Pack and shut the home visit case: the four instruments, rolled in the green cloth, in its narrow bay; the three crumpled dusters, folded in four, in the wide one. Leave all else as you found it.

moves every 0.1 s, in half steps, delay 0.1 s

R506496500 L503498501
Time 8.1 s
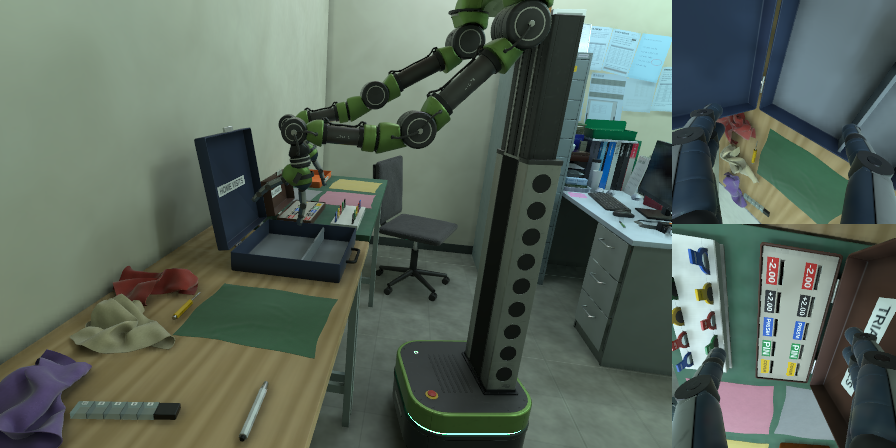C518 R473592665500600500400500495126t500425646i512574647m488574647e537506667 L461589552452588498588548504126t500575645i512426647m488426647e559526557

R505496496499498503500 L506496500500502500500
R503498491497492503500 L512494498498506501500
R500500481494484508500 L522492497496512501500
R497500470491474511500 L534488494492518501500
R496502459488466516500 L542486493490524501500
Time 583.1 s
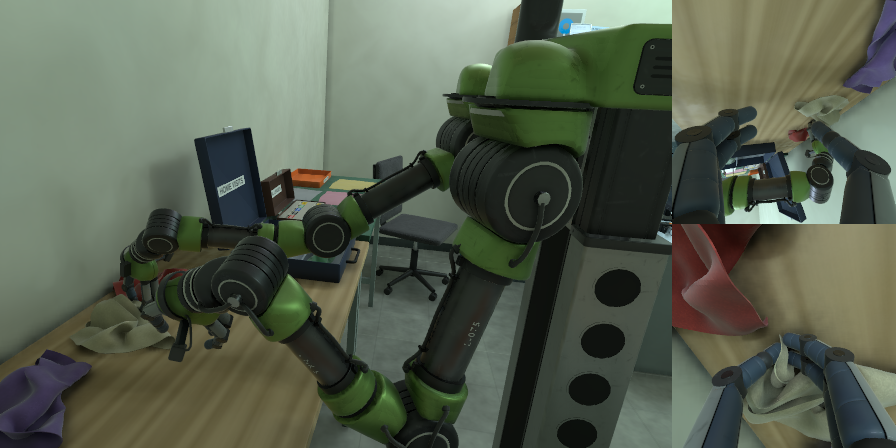C518 R389629471486599507588516456000t500493646i512507647m488507647e498577474 L445596397474579555404474491059t500539646i512462647m488462647e536619376

Rt500506499i500493499m500494499
Rt500507496i500493497m500494497
Rt500520489i500484492m500484492
Rt500530481i500476486m500476486
Rt500532479i500474485m500474485
hold
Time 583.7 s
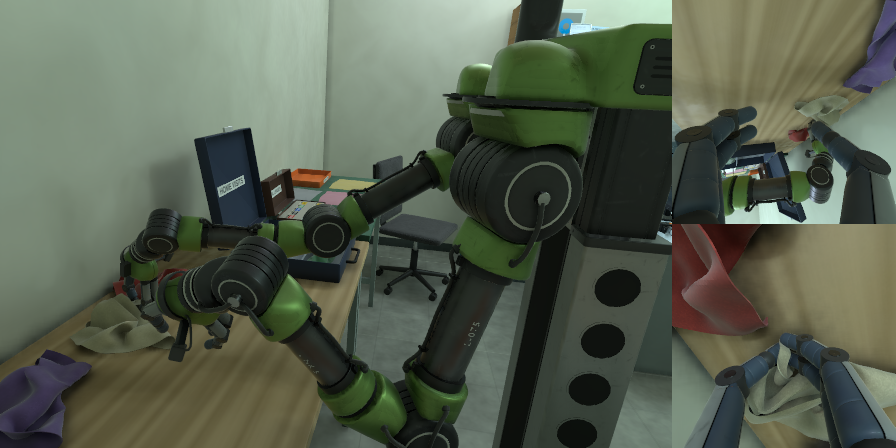C518 R389629471486599507588516456000t500496645i512504647m488505647e498577474 L445596397474579555404474491059t500539646i512462647m488462647e536619376

hold
R503500501
hold
hold
R503500501
hold
hold
R503500501
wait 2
R504496501
R505490503
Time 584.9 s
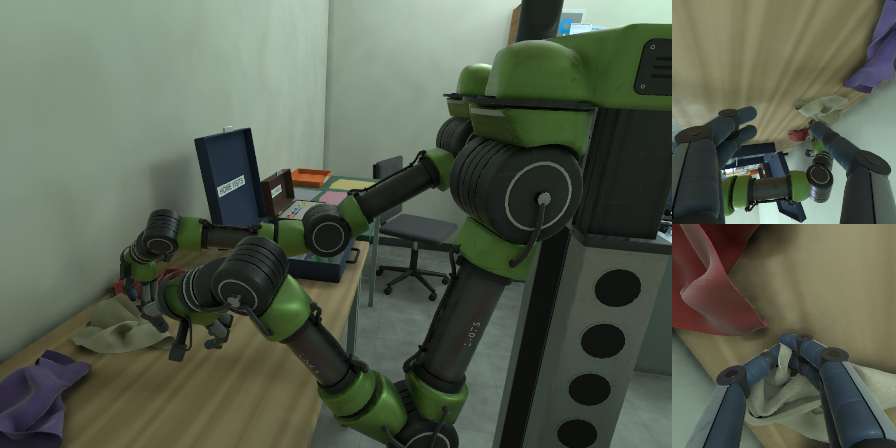C518 R389629471486599507588516456000t500497645i512504647m488504647e498577474 L445596397474579555404474491059t500539646i512462647m488462647e536619376

R507482502501500502500
R507472502501500504500
R509462501502500506500
R511452501502500506500
R517442501502500508500
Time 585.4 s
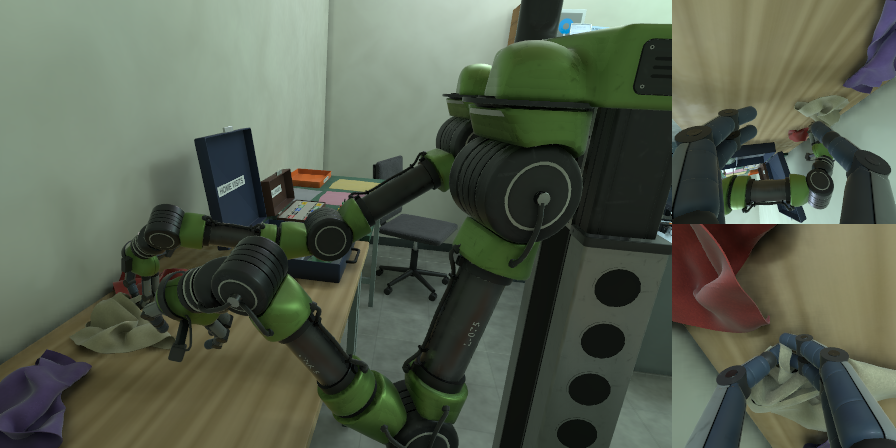C518 R390625471484598508588518456000t500497645i512504647m488504647e499579474 L445596397474579555404474491059t500539646i512462647m488462647e536619376

R521434500504500507500
R525424500505500509500
R527418500506500511500
R531414499506500513500
R533412498506500513500
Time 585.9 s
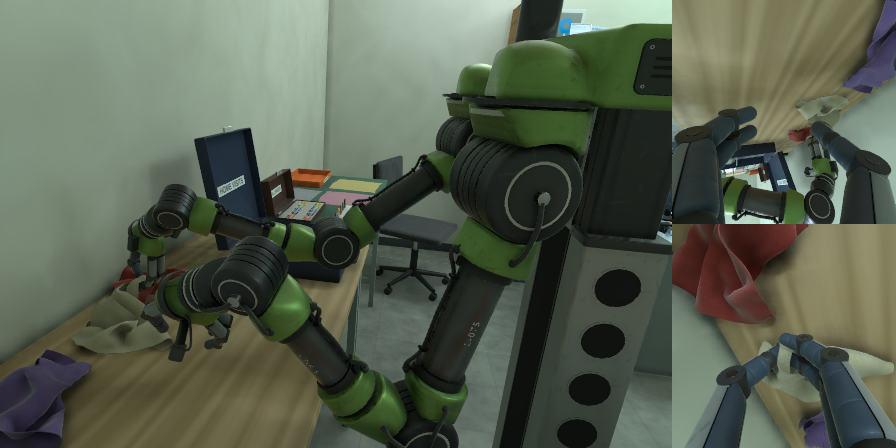C518 R394609471477597511587526457000t500497645i512504647m488504647e504585474 L445596397474579555404474491059t500539646i512462647m488462647e536619376

R535414497506500513500
R539416498506500513500
R552422498508502512500
R562426497508502512500
R577432497508504512500
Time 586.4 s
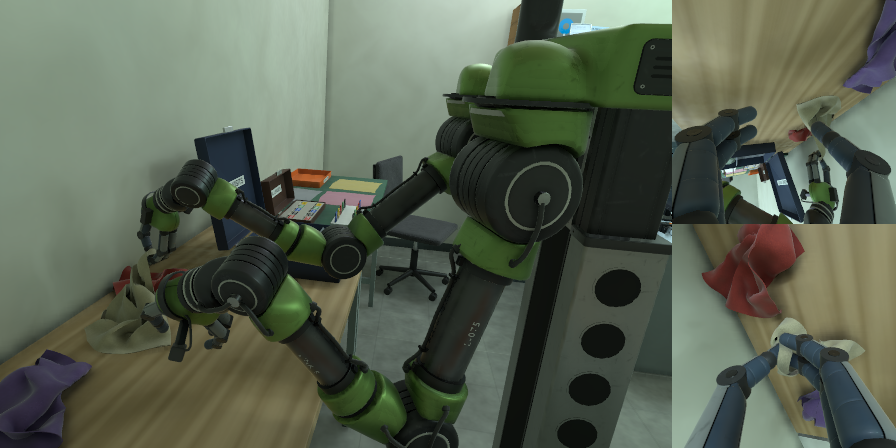C518 R401594471469594515584535458000t500497645i512504647m488504647e507588472 L445596397474579555404474491059t500539646i512462647m488462647e536619376

R585438496506504513500
R591440496507504515500
R593442496507502515500
R594442498509504514500
R593442496508504512500
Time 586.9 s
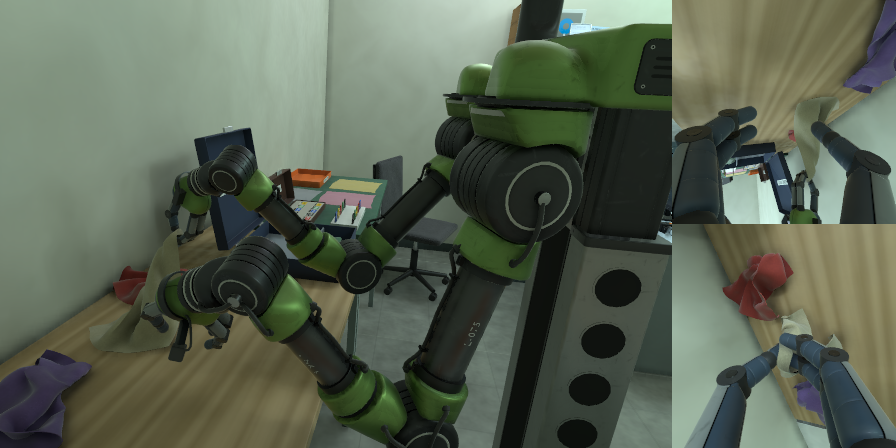C518 R418582470460589520579545458000t500497645i512504647m488504647e515596470 L445596397474579555404474491059t500539646i512462647m488462647e536619376

R594442498508504512500
R593442496508504512500
R587448497508504512500
R577452497507504510500
R558464498504502507500
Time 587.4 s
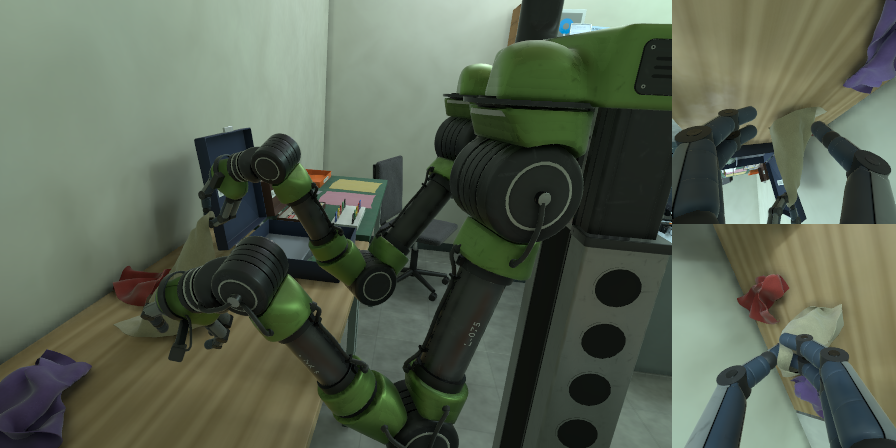C518 R436570469453584526573554459000t500497645i512504647m488505647e523601467 L445596397474579555404474491059t500539646i512462647m488462647e536619376

R542474499504502505500
R525486500
hold
hold
R503498501
